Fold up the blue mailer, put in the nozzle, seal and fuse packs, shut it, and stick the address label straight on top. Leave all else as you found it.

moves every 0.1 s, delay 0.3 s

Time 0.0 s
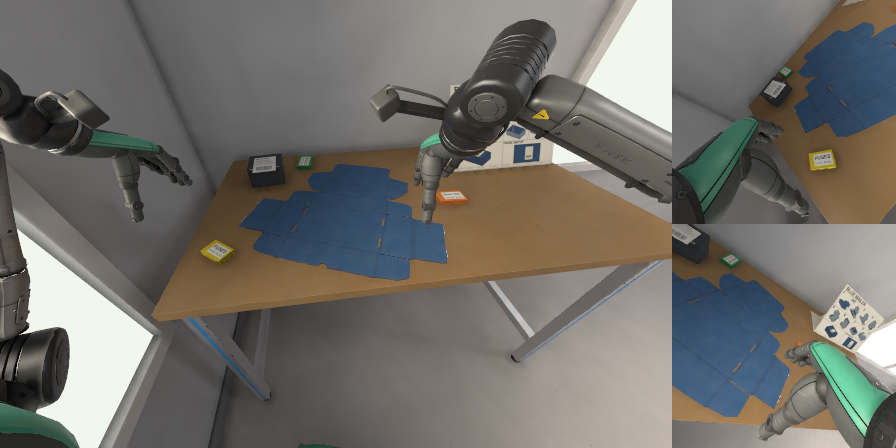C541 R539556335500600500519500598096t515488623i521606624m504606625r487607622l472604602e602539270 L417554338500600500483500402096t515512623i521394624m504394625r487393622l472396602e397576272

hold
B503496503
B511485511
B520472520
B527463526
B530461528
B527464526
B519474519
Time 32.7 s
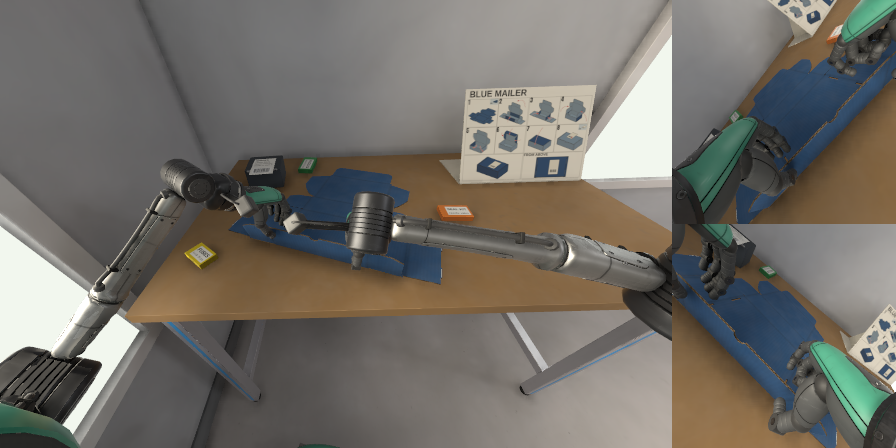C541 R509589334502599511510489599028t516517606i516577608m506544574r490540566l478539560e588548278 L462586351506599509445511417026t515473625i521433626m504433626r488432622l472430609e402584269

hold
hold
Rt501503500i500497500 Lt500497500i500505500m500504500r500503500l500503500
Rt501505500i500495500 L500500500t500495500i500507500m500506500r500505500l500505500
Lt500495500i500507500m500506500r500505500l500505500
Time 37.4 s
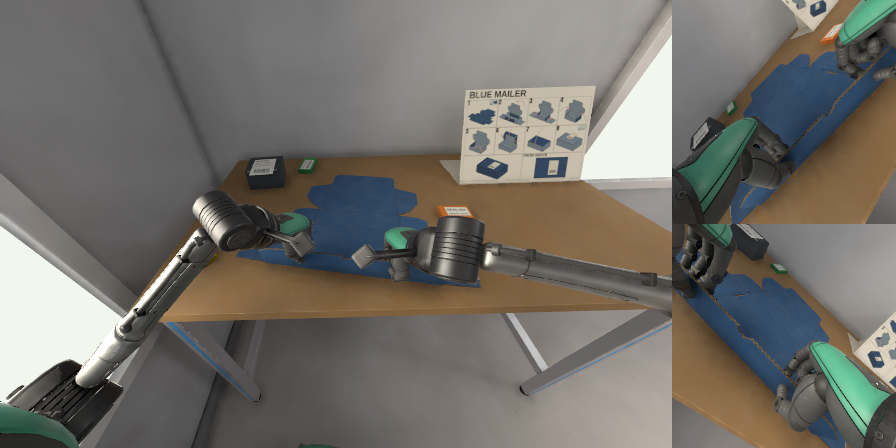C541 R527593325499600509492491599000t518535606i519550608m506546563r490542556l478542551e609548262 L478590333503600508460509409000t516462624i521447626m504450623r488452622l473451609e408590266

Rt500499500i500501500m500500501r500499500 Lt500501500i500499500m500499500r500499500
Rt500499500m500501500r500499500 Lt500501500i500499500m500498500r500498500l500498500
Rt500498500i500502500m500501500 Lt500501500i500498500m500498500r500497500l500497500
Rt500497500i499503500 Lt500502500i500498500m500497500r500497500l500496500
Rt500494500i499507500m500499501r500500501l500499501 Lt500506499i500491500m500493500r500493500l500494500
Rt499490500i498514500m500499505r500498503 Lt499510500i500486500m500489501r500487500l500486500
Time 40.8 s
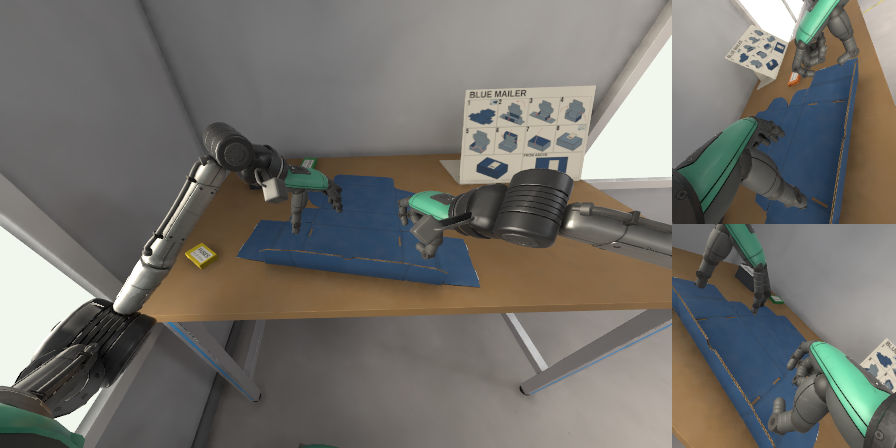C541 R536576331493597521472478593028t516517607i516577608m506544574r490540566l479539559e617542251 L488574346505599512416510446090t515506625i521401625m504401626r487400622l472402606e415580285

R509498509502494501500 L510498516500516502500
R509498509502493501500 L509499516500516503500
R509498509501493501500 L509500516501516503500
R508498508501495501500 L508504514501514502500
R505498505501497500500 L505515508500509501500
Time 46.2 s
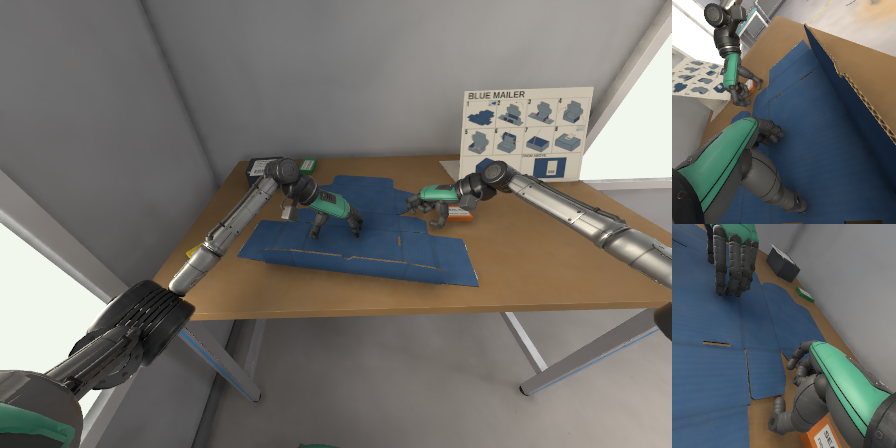C540 R560603375490599510430486570028t516517607i516577608m506544574r490540566l479539559e595553274 L496600361501599512400502491092t513509624i521401625m504403625r487400622l472402606e427579292

Lt502491501i500503500m501500500
Lt502487502i500505501m500501500
R500504503 Lt502488502
Rt501500500 Lt502490502i500503501m500500501
Lt502492502
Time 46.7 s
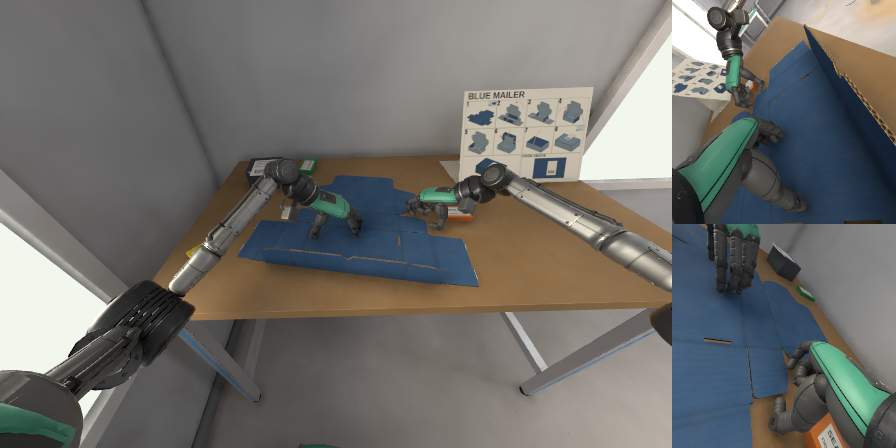C540 R560603375490599511430485570028t516517606i516577608m506544574r490540566l479539559e595554274 L496600361501599512400502492092t513509623i520401625m504402625r487400622l472402606e427580292

Lt502493502i501502500
R499504503 Lt502494501m500499500
R495504504 Lt502495501i501501500
R490504504
R490504504
Rt501500500
R495505503
R496505503 Li501500500
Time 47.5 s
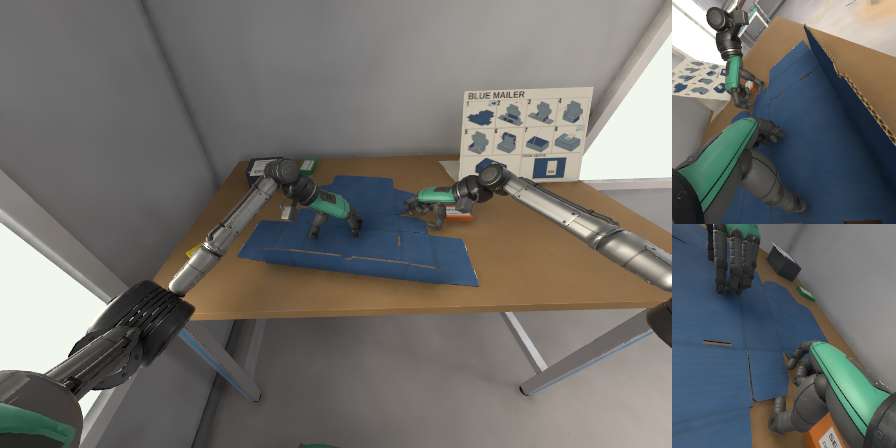C540 R559603376490599510430486570028t516517606i516577608m506544574r490540566l479539559e594554274 L496600361501599512400502491092t513509623i520401625m504402625r487400622l472402606e427580292

Rt503501500
Lt502495501
hold
Rt503502500
hold
R496505503t504502499
R496503503
R496501503
R495499503 Lt502496502
R495497503
R495496503t504502499
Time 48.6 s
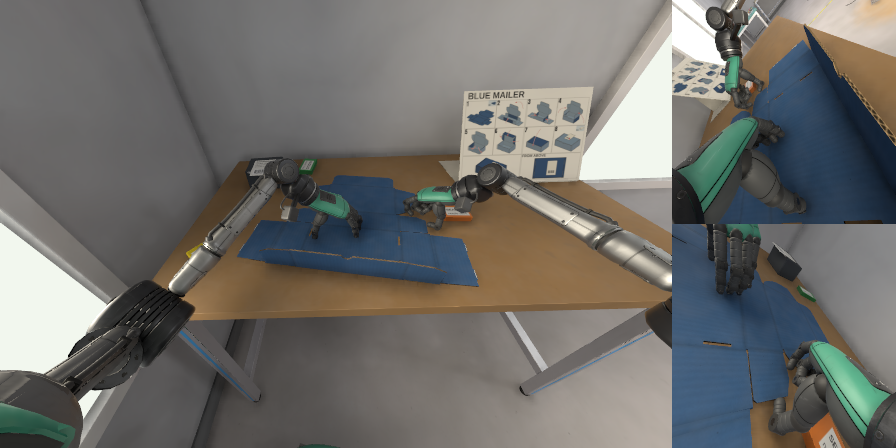C540 R558603376491599510430486570028t516517607i516577608m506544574r490540566l479539559e594553274 L496600361501599512400502492093t513509623i520401625m504402625r487400622l472402606e427580292

R496496503
R496496503
R495497503
R495497503t503502499
R496497503 Lt502495501
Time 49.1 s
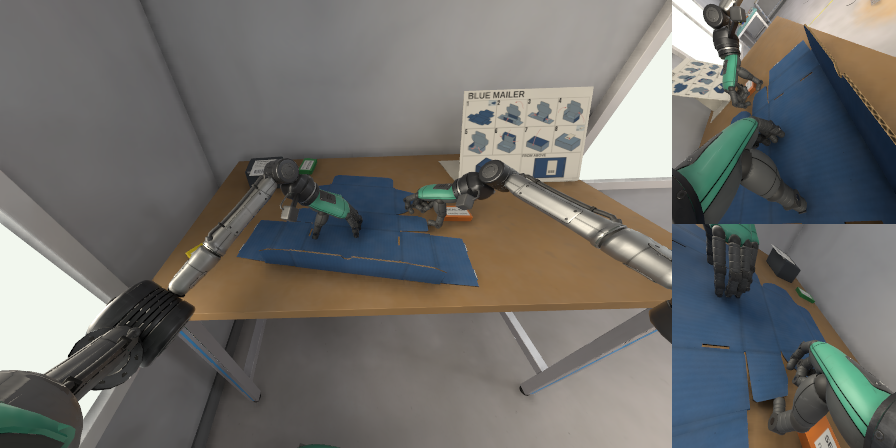C540 R558601376490599510430486570028t516517607i516577608m506544574r490540566l479539559e594553274 L496600361501599512400502492092t513509624i520401625m504403625r487400622l472402606e427580292

R496497503
R496498503
Rt502501499
hold
hold
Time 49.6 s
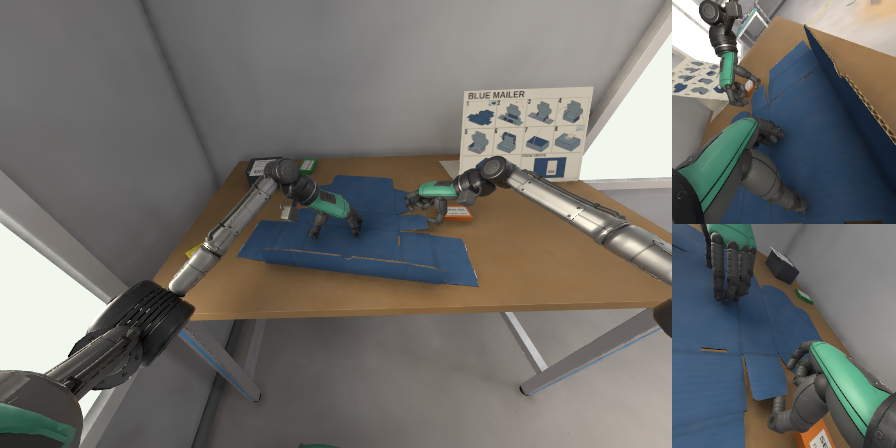C540 R558599376490599511430486570027t517518606i516577608m506544574r490540566l479539559e595552274 L496600361501599512400502492092t513509624i520401625m504402625r487400622l472402606e427580292

R492494504t502500499 Lt502496501
R488487504
R484483505
R482485505t502500499
R479487506
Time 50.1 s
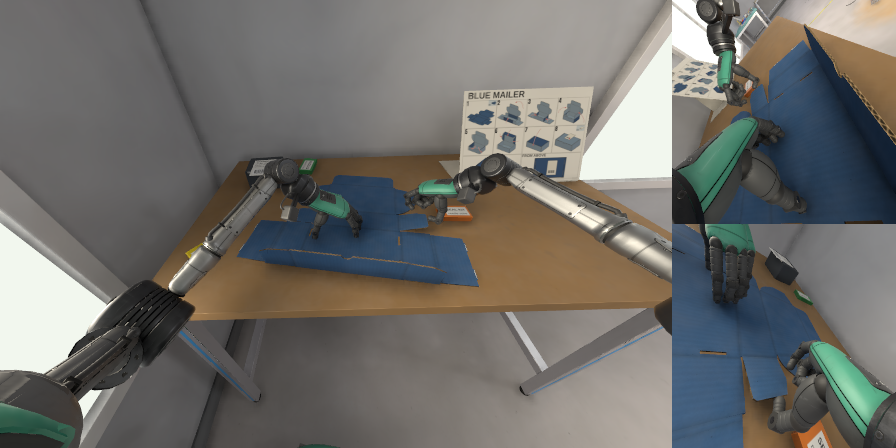C540 R558597376490599510430486570027t517518606i516577608m506544574r490540566l479539559e595551274 L496600361501599512400502492092t513509623i520401625m504402625r487400622l472402606e427580292

R481491506
R494497505
R511504503
R520512502t501498500 L497521502
R520517501t499498501
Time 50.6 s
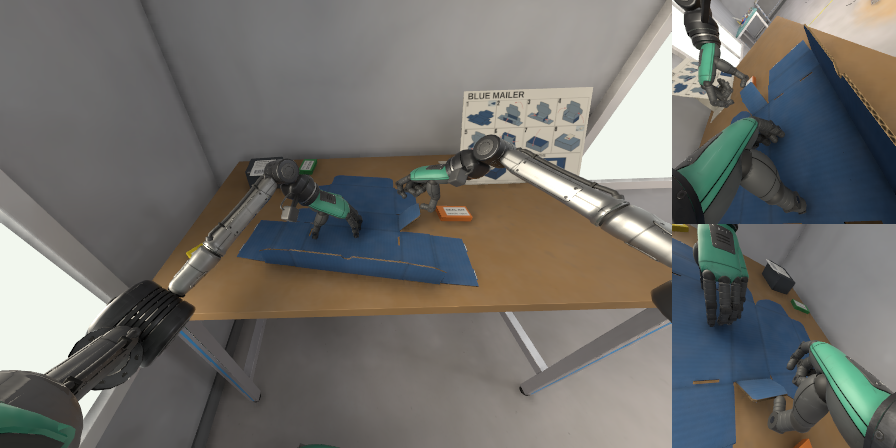C540 R551588377490599510430486570026t517519606i516577608m506544574r490540566l479539559e593548277 L496600361501599512400502492092t513509623i520401625m504402625r487400622l472402606e427580292

R514522500t498499501 L497521501
R510525501
R506526502
R502525503e497506500
R494517504
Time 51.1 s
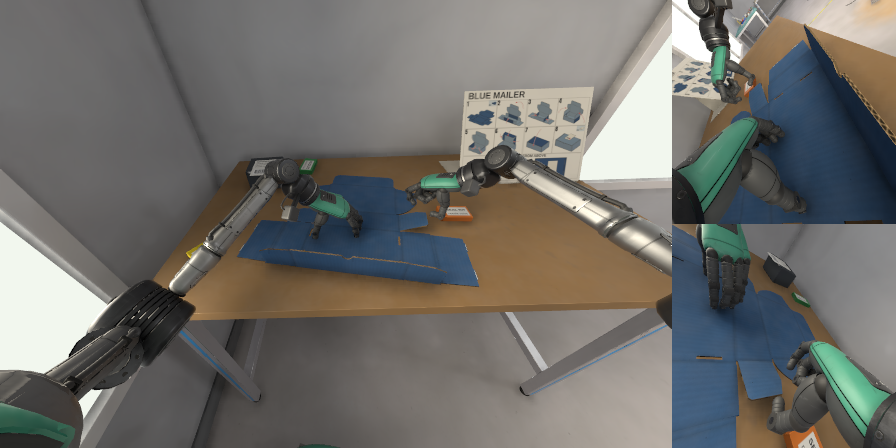C540 R559595376490599510430486570028t517517607i516577608m506544574r490540566l479539559e595550275 L496600361501599512400502492093t513509623i520401625m504402625r487400622l472402606e427579292

R487508505
R483504505
R483501506
R481490507501500501500
R477479508503501503500
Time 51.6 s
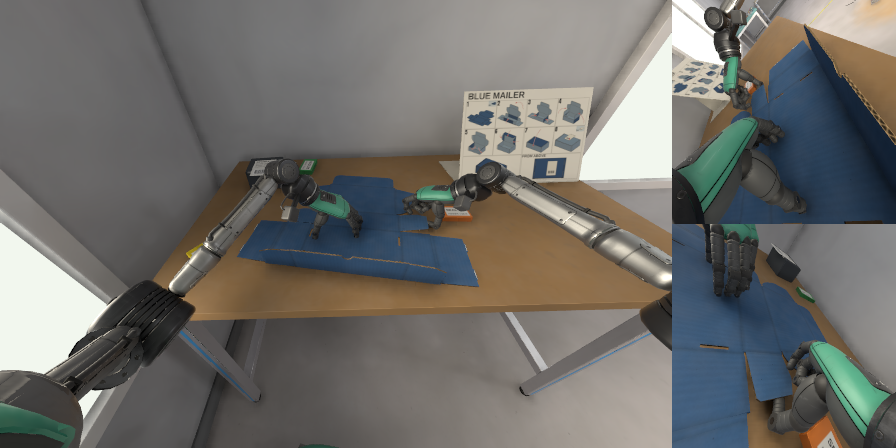C540 R557603376490599510430485570028t517517607i516576608m506544574r490540566l479539559e593553275 L496601361501599512400502492093t513509623i520401625m504402625r487400622l472402606e427580292

R473474509505501505500t499500500
R469477509507502507500t500500499
R466484509508503508500
R464493508508503508500e499504500
R463505508506502507500
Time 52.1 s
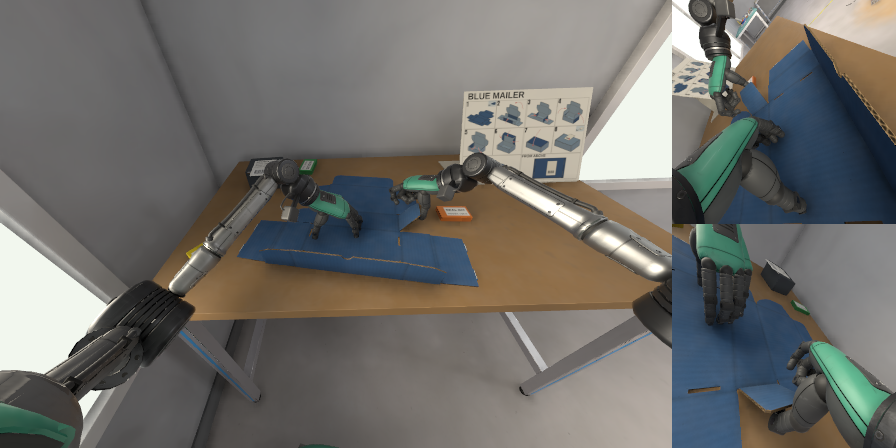C540 R546594379485598516432478570028t516517607i516576608m506544574r490540566l479539559e592552277 L496601361501599512400502492093t513509623i520401625m504402625r487400622l472402606e427580292

R466515509505501505500
R471526508
R478530506
R488522504
R496510504500501501500t501500500
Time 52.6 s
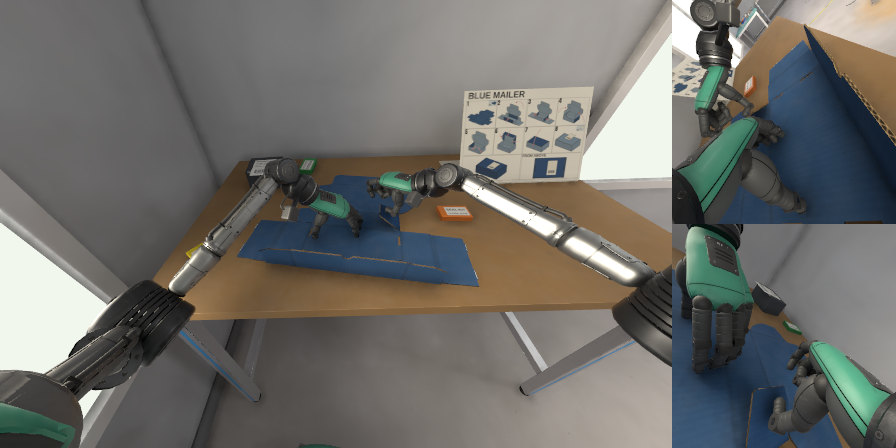C540 R528593382475593528438463569028t516517606i516576608m506544574r490540566l479539559e589555277 L496600361501599512400502492093t513509623i520401625m504402625r487400622l472402606e427580292

hold
R499503503
R499485503
R500464503499499500500t502499500e509479502
R508452501499499499500
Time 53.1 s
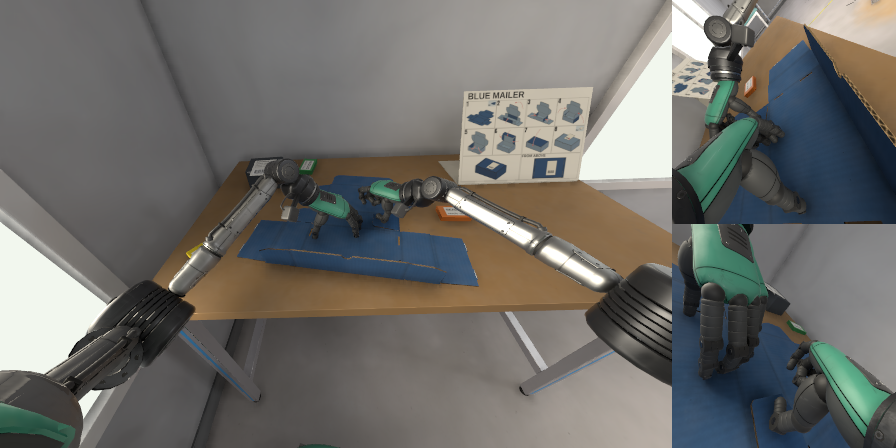C540 R524599384475593528438462569027t515518606i516576608m506544574r490540566l479539559e584558279 L496600361501599512400502491093t512509623i520401625m503402625r487400622l472402606e427580292

R516456496498499498500t500499500
R530472488497499497500t499500500
R540486480496498497500
R546495476495498496500
R546497475495497496500e531493476
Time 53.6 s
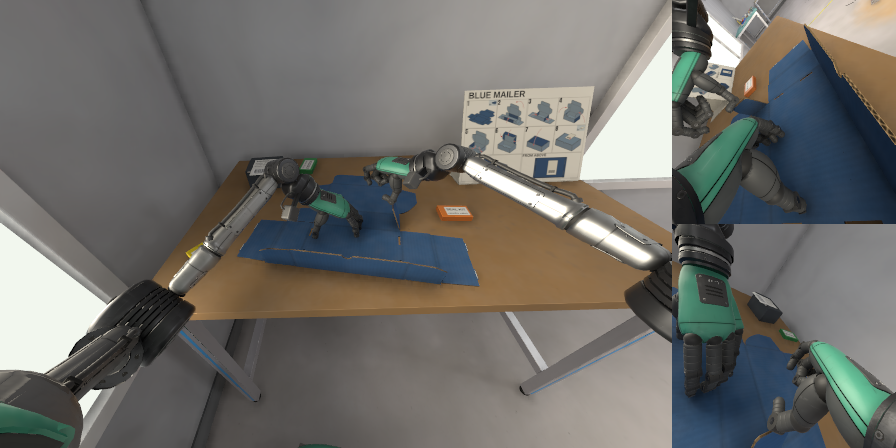C540 R528580381476593527437464569028t517517607i516576608m506544574r490540566l479539559e589550278 L497600360501599512400502492093t513509623i520401625m504402625r487400622l472402606e427579292

R545498474494497496500
R544501473494497496500
R541511470495497496500
R537520468495496495500
R535524466495495495500
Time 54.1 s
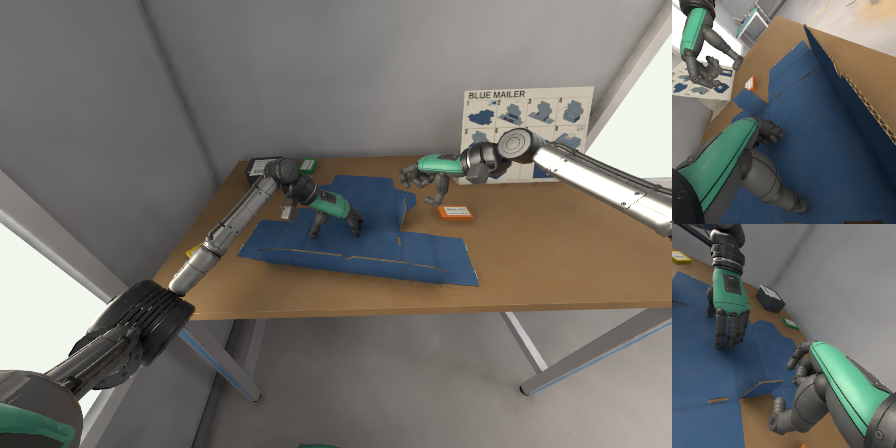C540 R551576366482596519432474569028t516517606i516576608m506544574r490540566l479539559e605546267 L496600360501599512400502492093t513509623i520401625m504402625r487400622l472402606e427580292

R534524467495495496500e519500469
R531526470495496496500
R526528475495496497500
R515533486
R506534497498499499500
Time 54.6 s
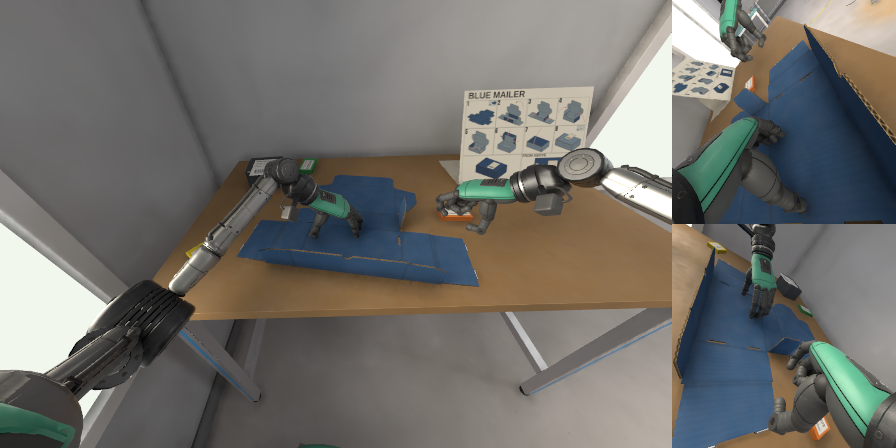C540 R569585348488599512426483566028t516517606i516576608m506544574r490540566l479539559e617547252 L496600361501599512400502492093t513509623i520401625m504402625r487400622l472402606e427580292

R500525502
hold
hold
hold
hold
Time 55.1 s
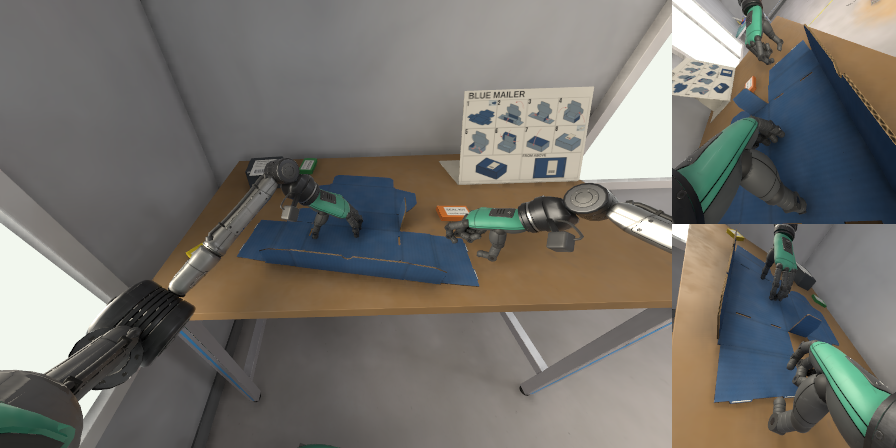C540 R575598342491599508424488564028t516517606i516576608m506544574r490540566l479539559e619550245 L496600360501599512400502492093t513509623i520401625m504402625r487400622l472402606e427580292

hold
R500503505
R499504506
R499504506
hold
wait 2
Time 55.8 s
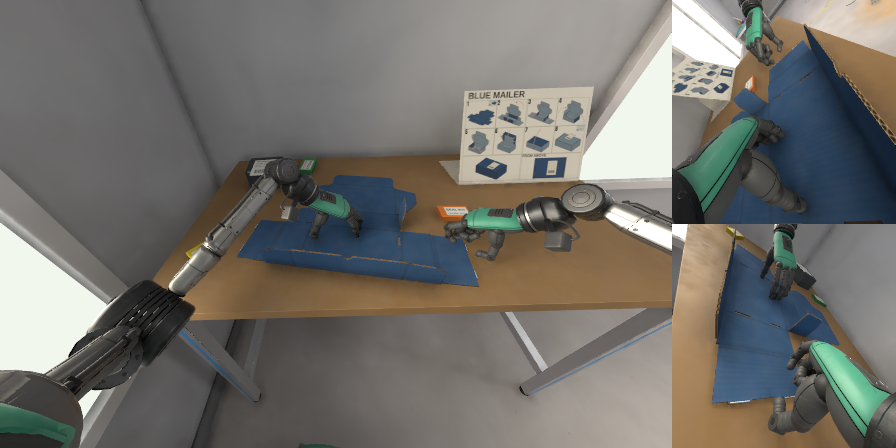C540 R575599343491599508424488564028t516517606i516576608m506544574r490540566l479539559e619550246 L496600361501599512400502492093t513509623i520401625m504402625r487400622l472402606e427580292

R500505502
R501513500
R502518499
R501513500
R500506502
hold
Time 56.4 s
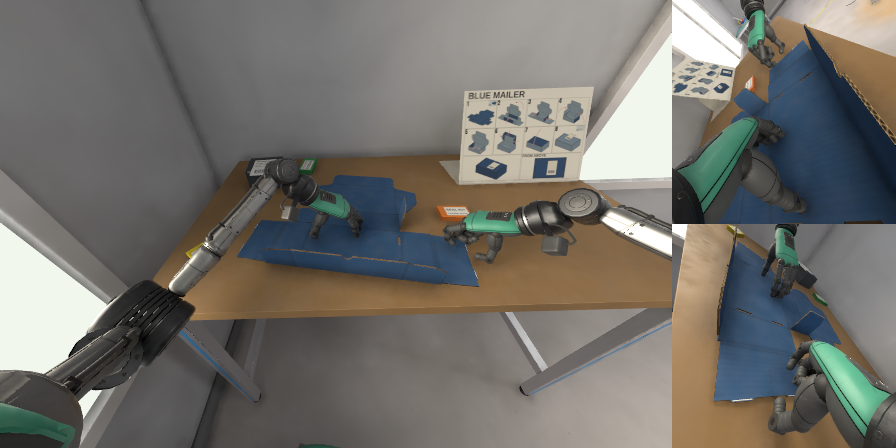C540 R575602342491599508424488564028t516517606i516576608m506544574r490540566l479539559e619551246 L496600361501599512400502492093t513509623i520401625m504402625r487400622l472402606e427580292

R500504503
hold
R500503503
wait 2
R497503504
R492503504
R489504505
R491504504
R494504504t501500500
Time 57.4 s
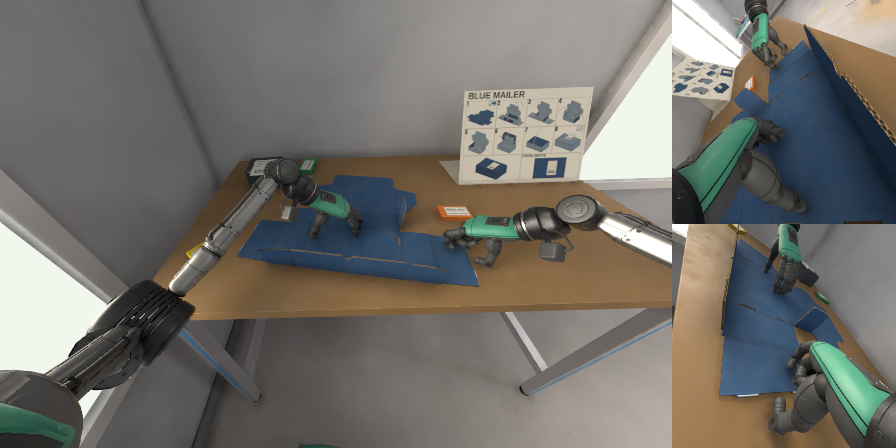C540 R575604342491599508424488564028t516518606i516576608m506544574r490540566l479539559e619552246 L496600361501599512400502492093t513509623i520401625m504402625r487400622l472402606e427580292

R495504504500500501500
R496504504t502501500
hold
Rt503502500
Rt503503499
